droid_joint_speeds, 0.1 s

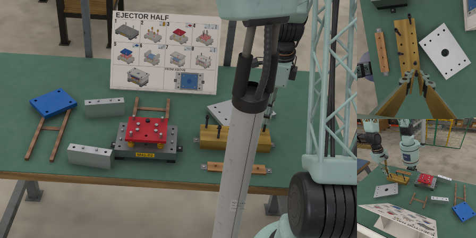R joints -2 32 127 0 21 -73, 625 19 107, 0 0 -100, 97 -26 0, 13. Torso joints 163. Base. Camera -619 326 1069, 78 -1 -63, 3 -100 5

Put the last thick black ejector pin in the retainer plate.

[-0.03, -0.28, -0.08, 0.00, 0.34, -0.01, 0.96, 0.000, 0.000, 0.000, 0.00]
